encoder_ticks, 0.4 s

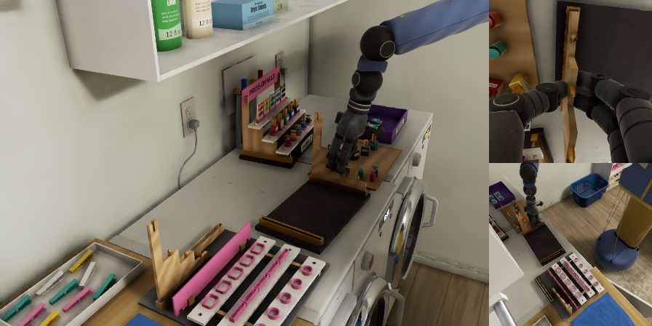R joints 102 47 -115 98 -63 -1 53, 844 -323 87, 20 7 -98, 3 100 8, 1, tips 0 -13 175, 15 11 178, -15 11 177. Torso joints 737. Camera 431 815 720, 48 -75 -46, -85 -53 -4
3208,2587,741,3166,1337,2038,2649,1,0,-13,175,15,11,178,-15,11,177,737

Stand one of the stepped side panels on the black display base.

3191,2587,743,3150,1348,2053,2636,0,0,7,165,15,-7,169,-15,-6,170,737
